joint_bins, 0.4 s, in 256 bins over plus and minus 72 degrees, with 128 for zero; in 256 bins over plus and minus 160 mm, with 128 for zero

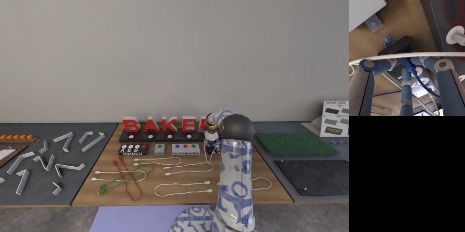R joints 12 39 4 89 -15 46 61, 598 -128 58, 11 -17 -98, 48 -85 20, 18, tips 0 -17 147, 15 8 146, -15 8 147. Torso joints 521. Base. Camera 28 149 715, 82 -2 -58, -2 -100 0

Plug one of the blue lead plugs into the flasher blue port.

129 127 128 125 129 132 126 39 128 128 128 128 128 128 128 128 128 128 128 128 128
